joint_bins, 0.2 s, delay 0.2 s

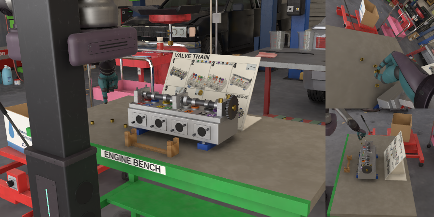R joints -93 93 -50 121 -20 -61 75, 348 265 119, 0 0 -100, 70 72 0, 2, tips 15 34 125, 16 58 126, 7 44 63, -10 42 56, -22 42 51. Torso joints 916. Base. Camera -735 -825 499, 77 57 -27, 59 -81 -3

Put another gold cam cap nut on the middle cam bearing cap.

135 134 119 131 119 99 113 0 128 128 128 128 128 128 128 128 128 128 128 128 128 128 128 128 128 128 128
